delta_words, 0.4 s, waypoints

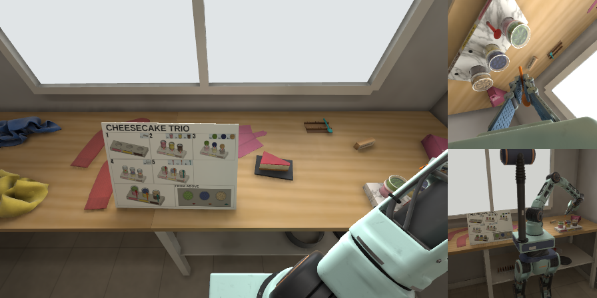R 652 490 385, 0 70 71, -83 -39 39, 7. Base. Camera 1534, 0 74 67, 100 0 0

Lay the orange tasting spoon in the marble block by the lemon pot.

R right 39 down 28 near 59 ccw 16 tipright 16 close 2 B500500500
